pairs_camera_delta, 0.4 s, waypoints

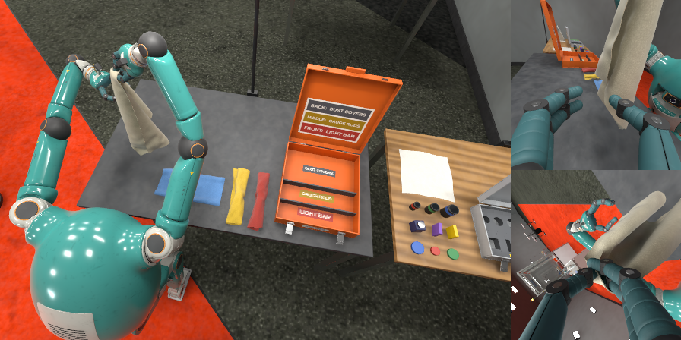R -446 -322 848, -75 2 66, 32 88 34, 0, tips 0 -1 144, 12 -4 144, -12 5 147. L -548 -310 1096, 82 56 3, -47 72 -51, 37, tips 0 28 145, 12 -27 147, -12 -27 147. Base. Camera 1124, 5 -46 -89

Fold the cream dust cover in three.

R: position x=+0 y=+0 z=+0 rotation rx=+0.0 ry=-0.1 rz=-0.1 thumb thumb_x=+0 thumb_y=+26 thumb_z=-18 index index_x=+0 index_y=-15 index_z=-10 middle middle_x=+0 middle_y=-25 middle_z=-14 | L: thumb thumb_x=+0 thumb_y=+0 thumb_z=+0 index index_x=+0 index_y=+0 index_z=+0 middle middle_x=+0 middle_y=+0 middle_z=+0 | base forward=+0 left=+0 turn_left=+0.0
